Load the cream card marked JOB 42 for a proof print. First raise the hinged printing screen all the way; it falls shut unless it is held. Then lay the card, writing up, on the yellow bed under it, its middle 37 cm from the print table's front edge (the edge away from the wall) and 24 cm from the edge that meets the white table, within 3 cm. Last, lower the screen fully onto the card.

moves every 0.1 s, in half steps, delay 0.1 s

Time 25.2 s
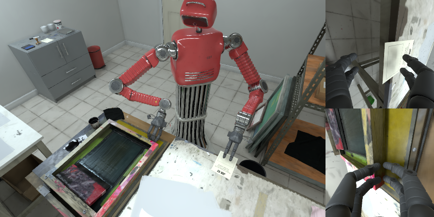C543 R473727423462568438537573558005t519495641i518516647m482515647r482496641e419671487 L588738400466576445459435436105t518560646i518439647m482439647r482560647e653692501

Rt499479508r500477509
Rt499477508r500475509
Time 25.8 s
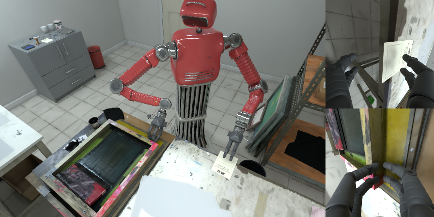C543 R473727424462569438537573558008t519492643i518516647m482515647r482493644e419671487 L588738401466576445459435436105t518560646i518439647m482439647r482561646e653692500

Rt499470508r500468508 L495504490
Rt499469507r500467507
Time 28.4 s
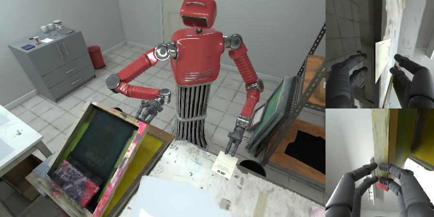C543 R463663409447489416494599490003t518486646i518504641m482505642r482487646e417661482 L587734398451537421480407468061t518540646i518463647m482463647r482533646e655700515

R462434443467502522500i500523508m500523507r500498500 Lt500495500i500505500m500505500r500495500
R461446442467500522500i500524508m500524507e491472498 Lt500495500i500505500m500505500r500495500
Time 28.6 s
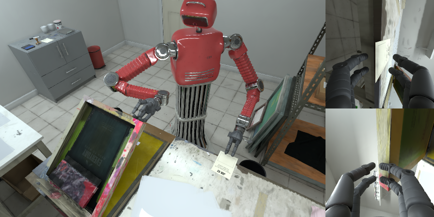C543 R461654405448475418487597478007t518483646i518506643m482506643r482483647e416658482 L587734398451537421480407469055t518537646i518466647m482466647r482530646e655700515

R461456439469500520500i500527508m500526507 Lt500495500i500505500m500505500r500495500
R458462436469502520500i500529507m500528507 Lt500495500i500505500m500505500r500495500
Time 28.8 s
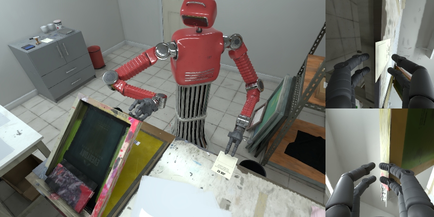C543 R458646401451461422480592466007t518483646i518506643m482506643r482483646e415655482 L587734399451537421480407469049t518534646i518468647m482468647r482527646e655700515

R459470437470502522500i500532507m500531507 Lt500495500i500505500m500505500r500495500
R462474443467500522500i500533507m500531507 Lt500495500i500505500m500505500r500495500
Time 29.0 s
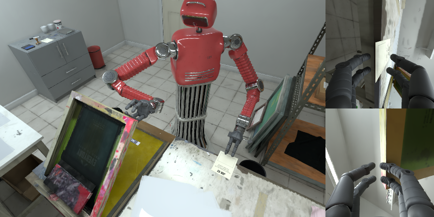C543 R455642396454449428473586456014t518483646i518513646m482513645r482483646e415654481 L587734398451537421480407468043t518531646i518471647m482471647r482524646e655700515

R473466461466500521500i500509501m500508501 Lt500495500i500506500m500506500r500495500
R478468473469500520500i500498499m500496499 Lt500495500i500505500m500505500r500495500
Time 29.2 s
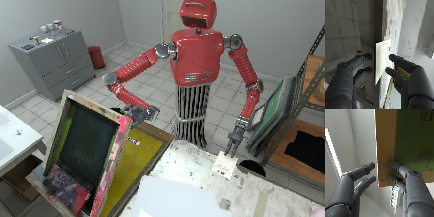C543 R451639390459437435466577446035t518483646i518534650m482534650r482483646e415655480 L586735397451538422480407468037t518527646i518474647m482474647r482521646e655700515

R477484469476500516500i500491498m500489498 Lt500495500i500506500m500506500r500495500
R475500462486500509500i500489498m500488498 Lt500495500i500506500m500506500r500495500
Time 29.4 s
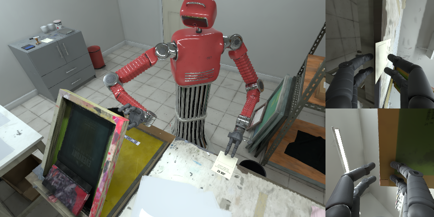C543 R449636387463427442461568438033t518483647i518531649m482531649r482483646e417656479 L587734398451538422480407468031t518524646i518477647m482478647r482518646e655700515

R478502465501500498500i500491499m500490499 Lt500495500i500506500m500506500r500495500
R480498472515500489500i500494500m500494499 Lt500495500i500506500m500506500r500495500
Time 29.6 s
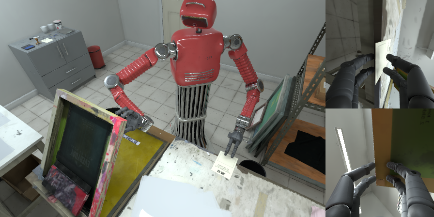C543 R447637383465424445459565436023t518483647i518521647m482521647r482483646e418658477 L587735398451538422480407468024t518521646i518481647m482481647r482515646e655700515

R485494481516500490500i500499501m500498501 Lt500495500i500506500m500506500r500495500
R489490488i500504503m500504502 Lt500496500i500506500m500506500r500495500
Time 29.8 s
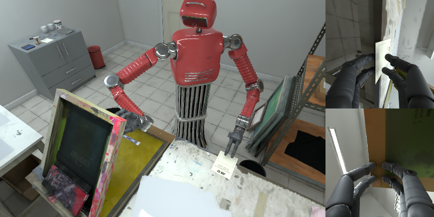C543 R446638381462430440462571441014t518483647i518512644m482512644r482483646e418657477 L587734398451538422480407468018t518518646i518484647m482484647r482512647e655700515

R492490491501500498500i500507504m500507503 Lt500496500i500506500m500506500r500495500
Ri500509504m500509504 Lt500495500i500506500m500506500r500495500
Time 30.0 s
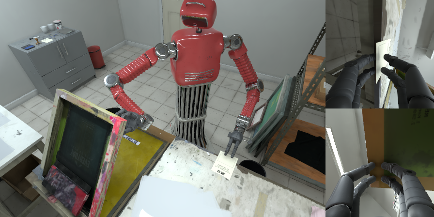C543 R445638380461431439463572442013t518483646i518511644m482511644r482483646e418657477 L587734398451538422480407468012t518515646i518488647m482488647r482510647e655700515

Ri500510505m500510504 Li500506500m500506500r500495500
Ri500512505m500512505r500500501 Lt500495500i500506499m500506499
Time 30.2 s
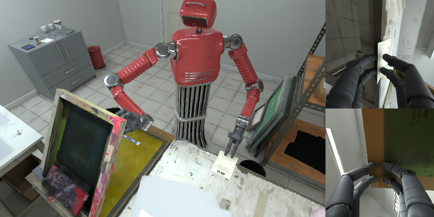C543 R445638380461431439463573442013t518482647i518511644m482511644r482483646e418657477 L587734398451538422480407468005t518512646i518491647m482491647r482507647e655700515

Ri500513505m500513505 Lt500495500m500501499r500500499
Ri500514506m500514505 Lt500495500i500501499r500500499
